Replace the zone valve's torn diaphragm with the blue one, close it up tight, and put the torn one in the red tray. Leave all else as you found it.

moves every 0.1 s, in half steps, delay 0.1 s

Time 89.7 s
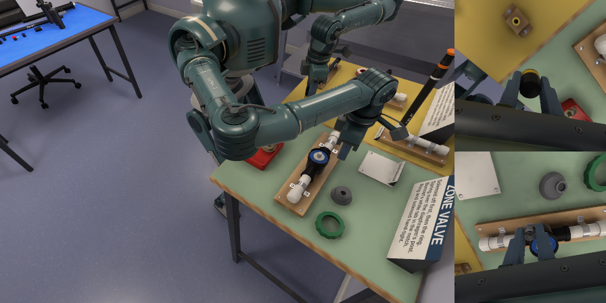C551 R569633356501600500445500417017e498581328 L561634418500600500493500400029e621584465

R451498516
R471502511
R488502505
hold
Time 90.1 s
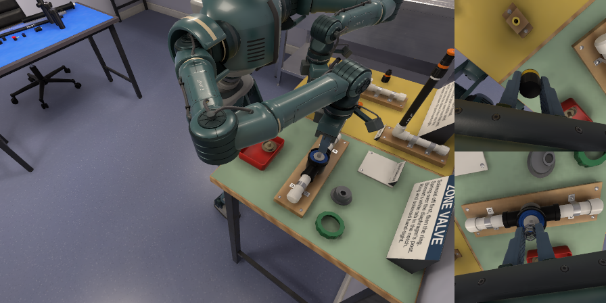C551 R558631359500600500445500417017e490580326 L561634418500600500493500400029e621584465

hold
R500500500
hold
R500504500
R500510498
R500512498
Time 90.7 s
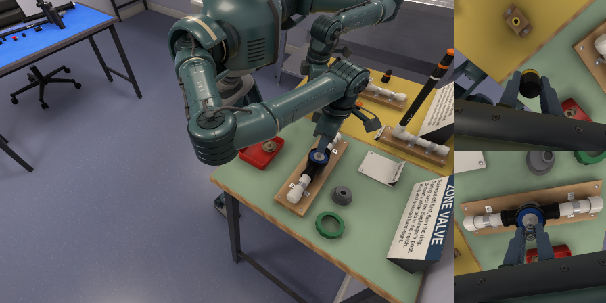C551 R557631360500600500445500417017e490581326 L561634418500600500493500400029e621584465

R500512500
R500512500
R500512500
R500512500
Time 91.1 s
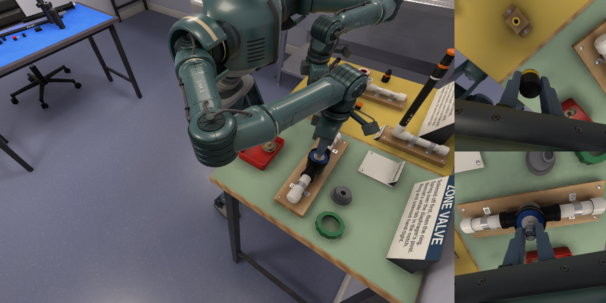C551 R557634359500600500445500417017e490582326 L561634418500600500493500400029e621584465

R500512500
R500512500
R500512500
R500510500
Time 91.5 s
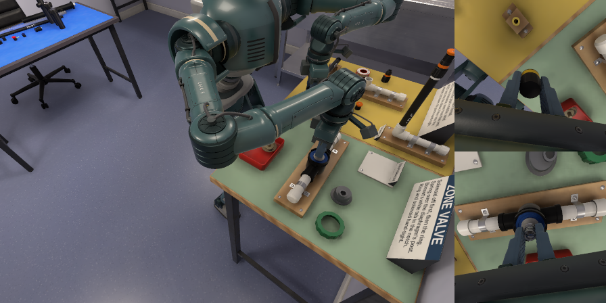C551 R557637359500600500445500417017e490583326 L561634418500600500493500400029e621584465

R500508500
R500504500500500500517
hold
hold
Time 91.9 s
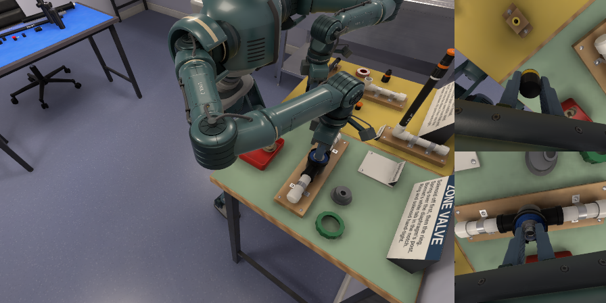C551 R557638359500600500445500417018e490584326 L561634418500600500493500400029e621584465

hold
hold
hold
R500490500
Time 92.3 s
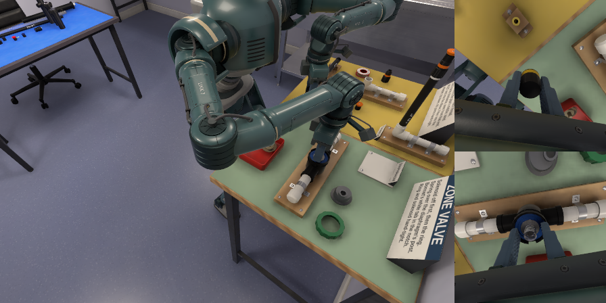C551 R557638359500600500445500417034e490584326 L561634418500600500493500400029e621584465

R502478498
R509468488
R515466475
R528474453
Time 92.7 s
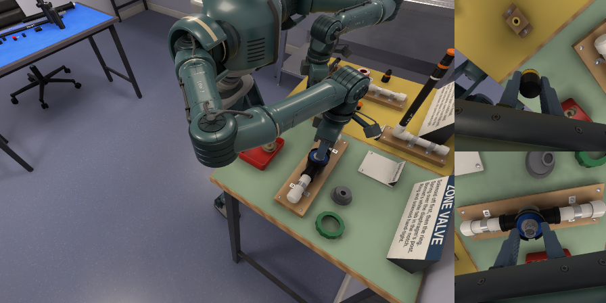C551 R558633357500600500445500417034e490582326 L561634418500600500493500400029e621584465

R541490434500500500525e518488505
R546512426
R544532430
R535550446
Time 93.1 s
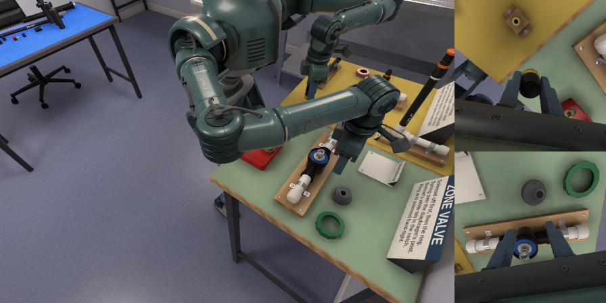C551 R567633344500600500445500417053e493580327 L561634418500600500493500400029e621584465

R524554463
R511544481
R502530492
R500514498
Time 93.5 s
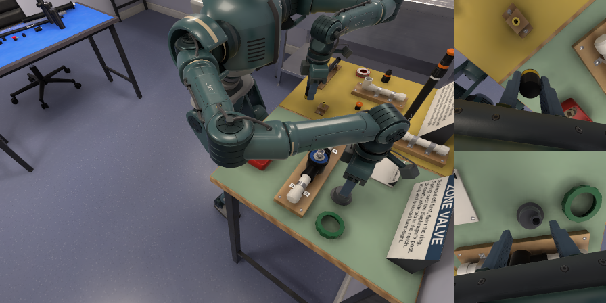C551 R571643337500600500445500417059e497585328 L561634418500600500493500400029e621584465

hold
hold
R500508502
R500518502
R500534500
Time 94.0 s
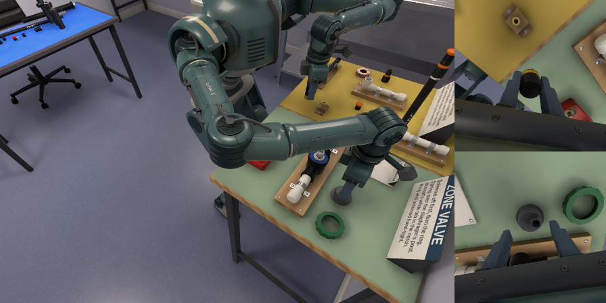C551 R571644337500600500445500417059e497586328 L561634418500600500493500400029e621584465

R502544500
R500542500
R500534500
R500524500
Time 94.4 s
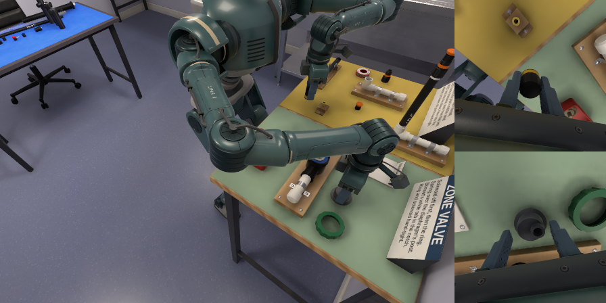C551 R572653337500600500445500417059e497590328 L561634418500600500493500400029e621584465

R500516500
hold
R500502500
R500500500500500500460
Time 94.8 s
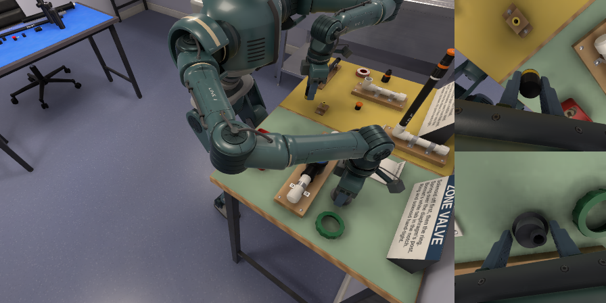C551 R572656337500600500445500417059e497591328 L561634418500600500493500400029e621584465

R500500500500500500460
R500500500500500500460
R500500500500500500460
R500500500500500500490
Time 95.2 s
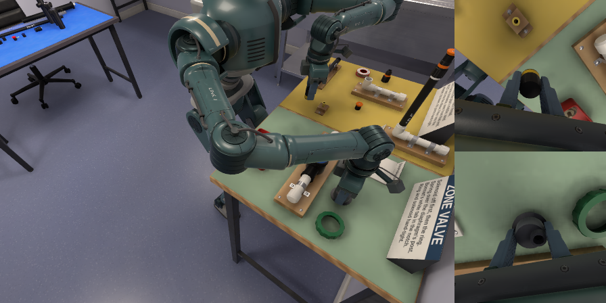C551 R572656337500600500445500417043e497592328 L561634418500600500493500400029e621584465

R500500500500500500490
R500500500500500500490
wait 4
R500488500
R500472500
R498448504
R493426512
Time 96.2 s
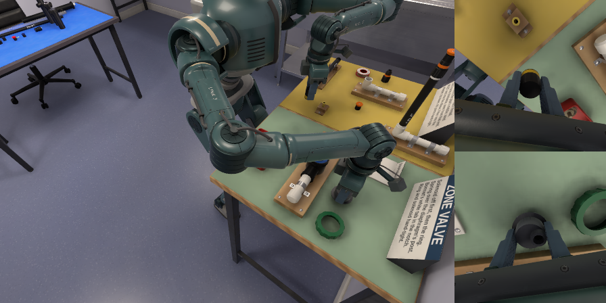C551 R572654337500600500445500417043e497590328 L561634418500600500493500400029e621584465

R485412525500502500500
R476410539
R465420554502502502500
R459436566502504502500
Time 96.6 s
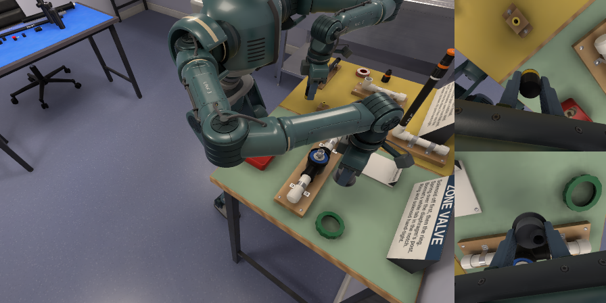C551 R568636342501600499444500417043e494583327 L561634418500600500493500400029e621584465

R456462570e484474497
R459484566e486486497
R470504547e490500498
R485514523
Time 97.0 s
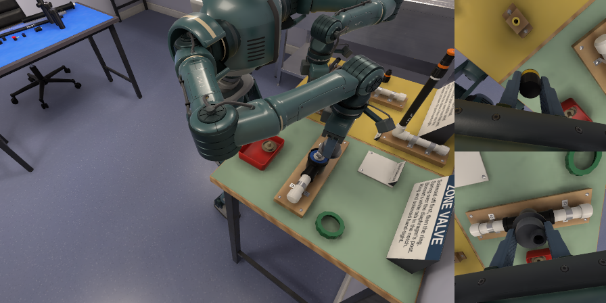C551 R559627356500600500442500418043e491578326 L561634418500600500493500400029e621584465

R496512508
hold
hold
R500500500
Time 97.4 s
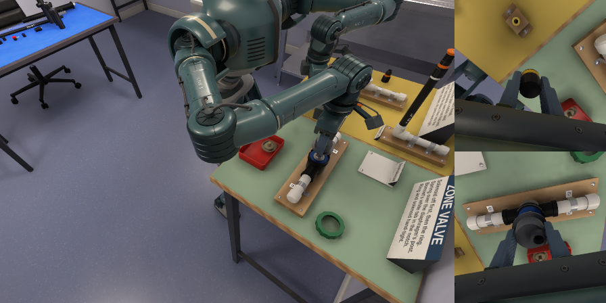C551 R557629359500600500442500418043e490579326 L561634418500600500493500400029e621584465

hold
R500504500502502498500
R500510500
R500512500504502496500
R500510500
R500510500504500496500
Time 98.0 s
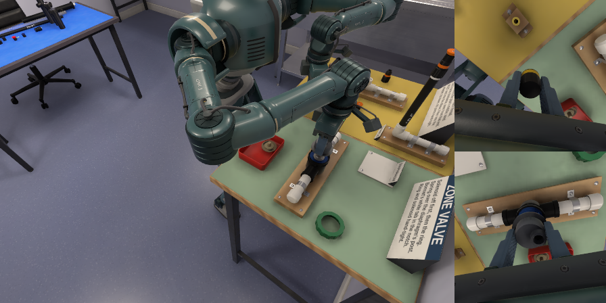C551 R557630359501600502441502419043e489580326 L561634418500600500493500400029e621584465

R500512500
R500512500504500498500
R500510500504500498500
R500510500504500496500
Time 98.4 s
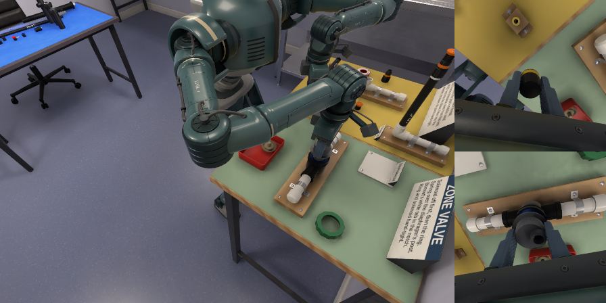C551 R557633359503600505441506419043e487582325 L561634418500600500493500400029e621584465

R500510500
R500510500502500498500
R500510500
R500510500
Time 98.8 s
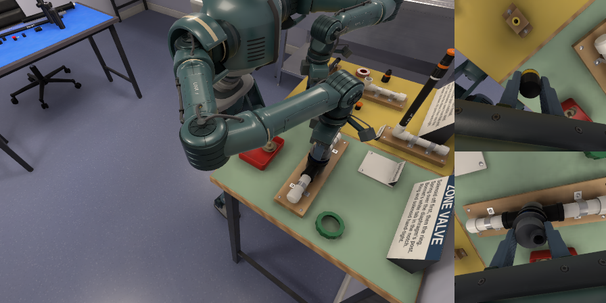C551 R557635359505600507442509419043e486583325 L561634418500600500493500400029e621584465

R500508500
R500506500
R500504500498500502500
R500504500496500504500
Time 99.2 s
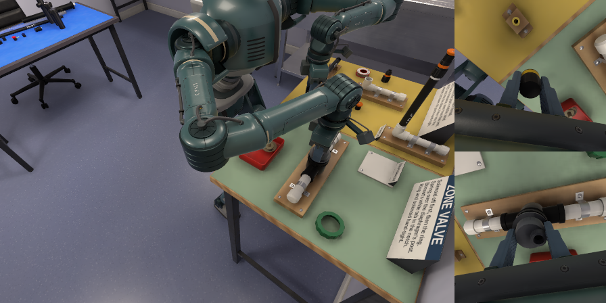C551 R557637359505600507442509419043e486584325 L561634418500600500493500400029e621584465

R500502498494500504500
R500502498494500504500
R500502500494500506500
R500504500494500504500
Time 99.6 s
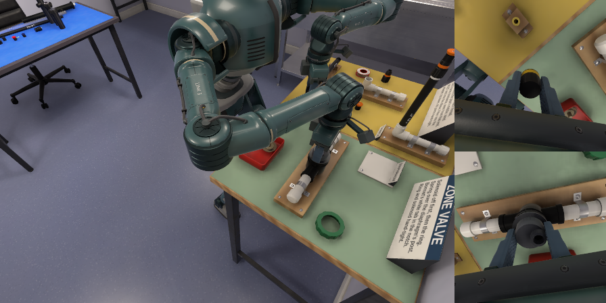C551 R557638359502600503441504419043e488584325 L561634418500600500493500400029e621584465

R500504500496500502500
R500502500498500502500
R500502500500500502517
hold
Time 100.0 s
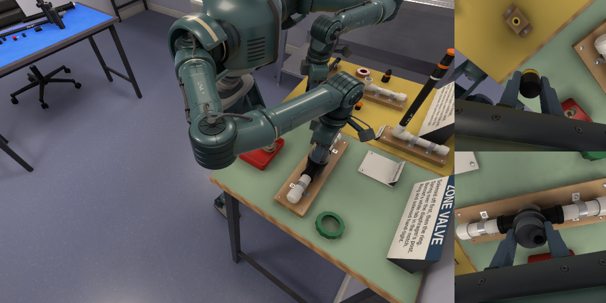C551 R557638359500600500441500419043e490584326 L561634418500600500493500400029e621584465

hold
hold
hold
hold
R500488500
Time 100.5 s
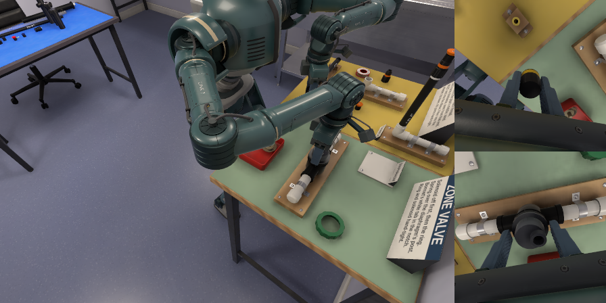C551 R557638359500600500441500419060e490584326 L561634418500600500493500400029e621584465

R500474500
R500456494
R501444482
R500450464500498500500
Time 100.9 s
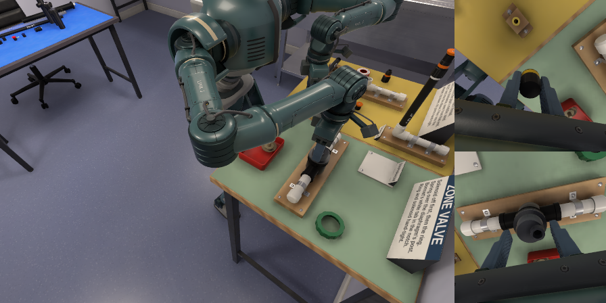C551 R557633359500600500441500419060e490581326 L561634418500600500493500400029e621584465

R499468446
R500492426
R502516412500498500526
R501536408
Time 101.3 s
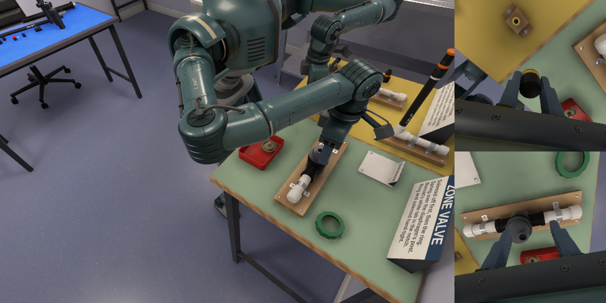C551 R557626348500600500442500418060e486579325 L561634418500600500493500400029e621584465

R500548412498498500500e482516497
R500556414498498500500e490516498
R502560420e494520500
R501558432498498500500
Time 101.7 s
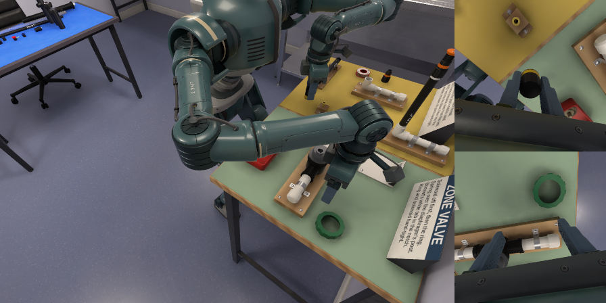C551 R558635328500600500444500417086e483583325 L561634418500600500493500400029e621584465

R501554446
R500542466
R499528484
R500512494
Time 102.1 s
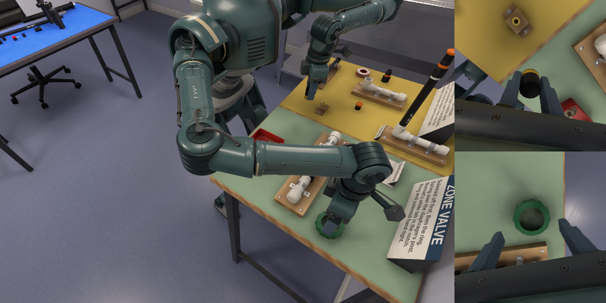C551 R558647316500600500444500417086e484587325 L561634418500600500493500400029e621584465

hold
hold
hold
R500512500
R500524500
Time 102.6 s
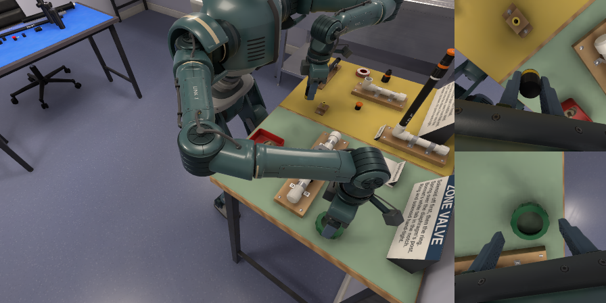C551 R558648316500600500444500417086e484588325 L561634418500600500493500400029e621584465

R500536500
R500540500
R500534500
R500524500
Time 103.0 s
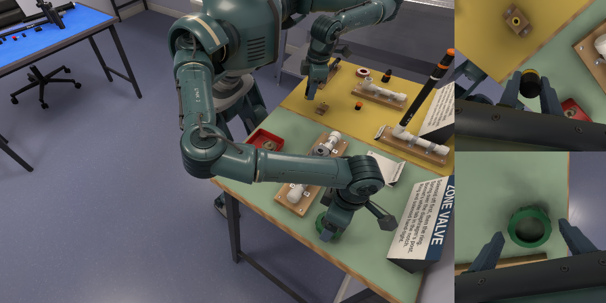C551 R558655316500600500444500417086e484590325 L561634418500600500493500400029e621584465

R500512500500498500500
hold
hold
R500500500500500500460
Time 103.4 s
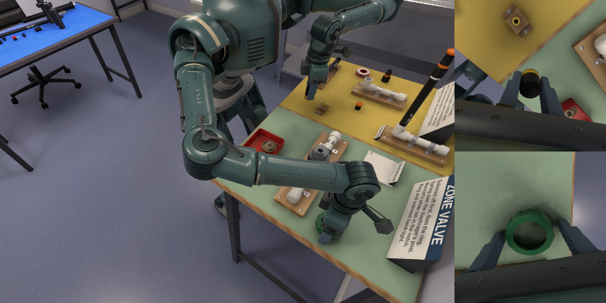C551 R558659316500600500445500417086e484592325 L561634418500600500493500400029e621584465

R500500500500500500460
R500500500500500500460
R500500500500500500460
R500500500500500500460
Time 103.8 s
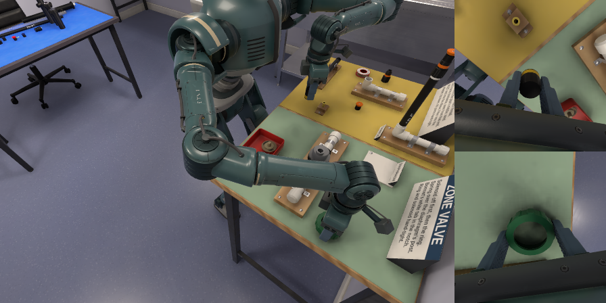C551 R558659316500600500445500417068e484592325 L561634418500600500493500400029e621584465

R500500500500500500490
R500500500500500500490
R500500500500500500490
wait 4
R500490500
R500476502
R500456506500496498500
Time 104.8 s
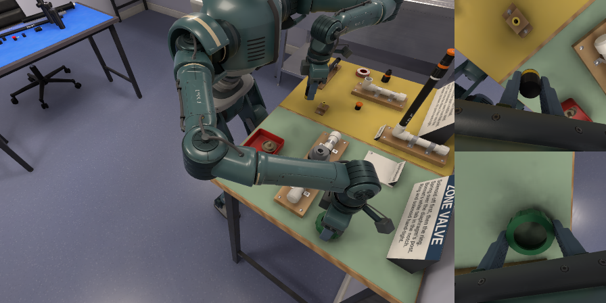C551 R558657316500600500445500416067e484592325 L561634418500600500493500400029e621584465

R499438512500494500500
R501426528500492500500
R500422546502490500500
R499426560502490500500
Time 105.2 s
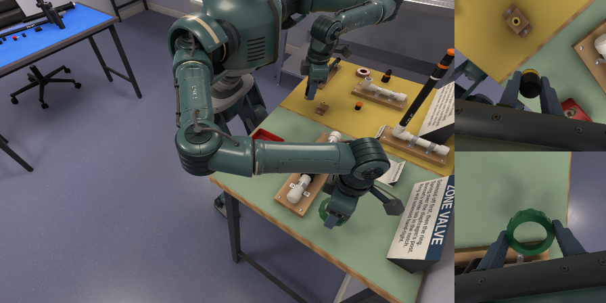C551 R558643320500600500449500414067e483587325 L561634418500600500493500400029e621584465

R501434570500490500500
R500446580500488502500e508472500 Le500500498
R500456586502488502500
R500466590502490500500
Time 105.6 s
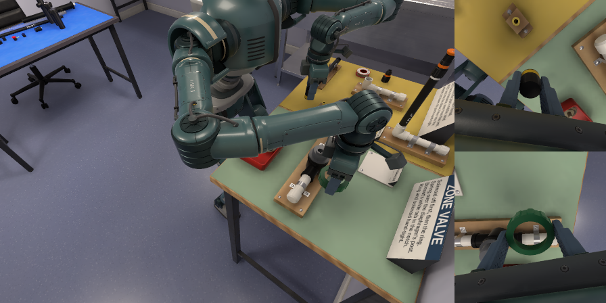C551 R558630336500600500457500410067e483581325 L561634418500600500493500400029e621584465

R499476592500490500500
R498488584500490500500
R499498570502492500500
R500508546
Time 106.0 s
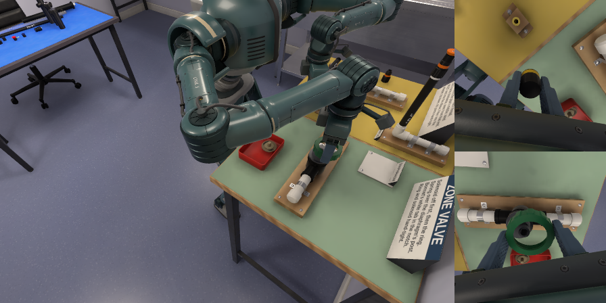C551 R557626355500600500463500407067e488578325 L561634418500600500493500400029e621584465

R501512524500498500500
R500510510500498500500
hold
hold
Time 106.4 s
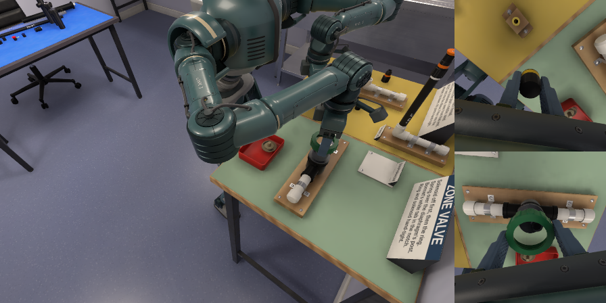C551 R557627360500600500465500406067e490579326 L561634418500600500493500400029e621584465

hold
R502512500
R502524500500498500500
R500532500
R500534500500498500500
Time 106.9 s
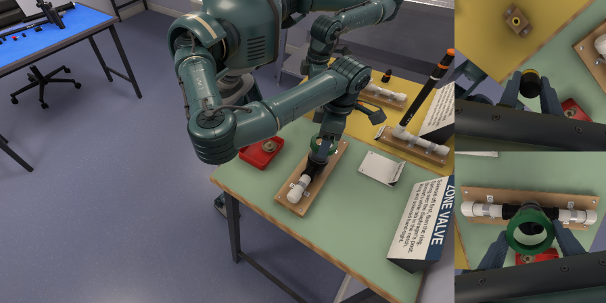C551 R557630360500600500466500406067e490580326 L561634418500600500493500400029e621584465

R498530498
R500524500
R500518500
R500512500
